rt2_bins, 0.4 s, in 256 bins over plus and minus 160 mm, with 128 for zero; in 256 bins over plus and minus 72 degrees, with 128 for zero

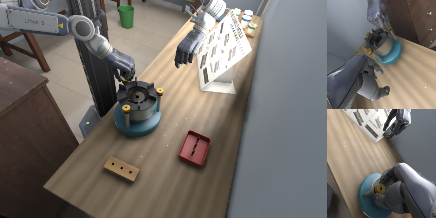R 341 -12 168, 0 0 -100, 45 89 0, 12, tips 13 28 124, 15 65 125, 7 44 63, -10 43 56, -22 42 51. L 385 234 191, 0 0 -100, -26 97 0, 21, tips 15 -22 125, 15 -72 125, 7 -43 74, -10 -40 66, -21 -39 60. Base. Camera 847 -221 649, -48 41 -77, 55 83 10

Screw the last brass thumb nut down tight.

0 129 128 128 128 128 128 255 130 133 126 129 123 126 128 128 128 128 128 128 128 128 128 128 128 128 128 128 128 199 128 128 128 128 128 128 128 128 128 128 128 128 128 128 128 128 128 128
